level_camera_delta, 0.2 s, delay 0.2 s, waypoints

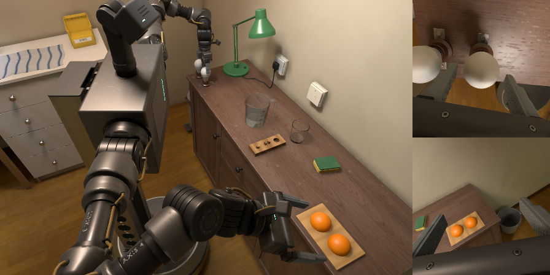R 214 561 261, 91 42 3, 3 1 -100, 110. L -13 870 1381, 2 100 1, 31 0 -95, 70. Base. Camera 984, -1 72 69, 100 1 0

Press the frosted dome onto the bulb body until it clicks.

R499500499 L472466492509500473510 B500500500
